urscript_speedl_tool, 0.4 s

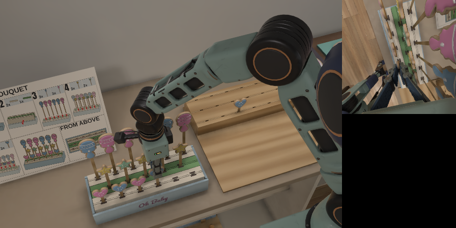R -75 941 595, 0 100 1, -32 -1 95, 8. Base. Camera 1095, -3 76 65, 100 3 0

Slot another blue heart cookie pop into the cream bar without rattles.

speedl(in_tool([0.000, 0.000, 0.022, 0.00, 0.00, 0.00]), a=5)
rq_move(243)
set_base([0.000, 0.000, 0.000])
